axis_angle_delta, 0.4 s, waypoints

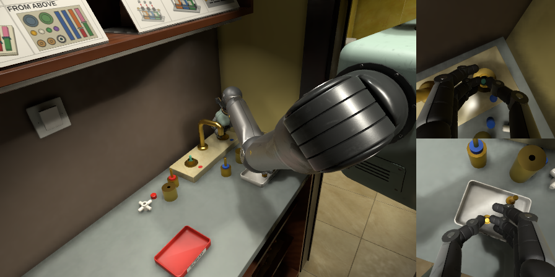R 447 -35 38, 41 27 -87, 59 -81 2, 6, tips 0 -10 144, 23 21 146, 0 14 145, -23 21 146. L 742 -77 72, 48 -12 -87, -24 -97 1, 5, tips 0 9 144, 23 -21 147, 0 -14 145, -23 -21 147. Base. Camera -93 556 664, 72 -47 -51, -59 -80 -9

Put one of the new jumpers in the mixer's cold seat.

right position: 0.1 0.1 0.6; gripper: 0.0; thumb: 0.0 0.5 -0.2; index: 0.0 0.0 0.0; middle: 0.0 -0.7 -0.2; ring: 0.0 0.0 0.0
left position: 0.0 0.0 0.0; gripper: 0.0; thumb: 0.0 -0.7 -0.3; index: 0.0 0.0 0.0; middle: 0.0 0.7 -0.2; ring: 0.0 0.0 0.0
base: 0.0 0.0 0.0
